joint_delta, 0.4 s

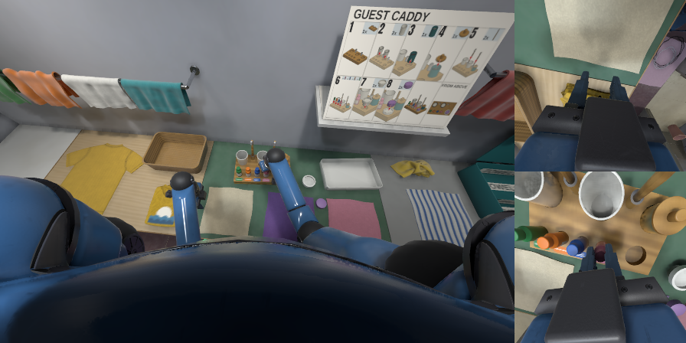R joints -24 12 87 0 -80 -2, 537 -13 109, 28 13 -95, 44 -90 1, 20. L joints 16 -15 121 0 -106 -106, 327 284 126, 0 -1 -100, -100 0 0, 41. Torso joints 794. Base. Camera 94 5 901, 47 3 -88, 7 -100 0

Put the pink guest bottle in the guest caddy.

R500500498500502500512 L500501500500500500500 B500500500
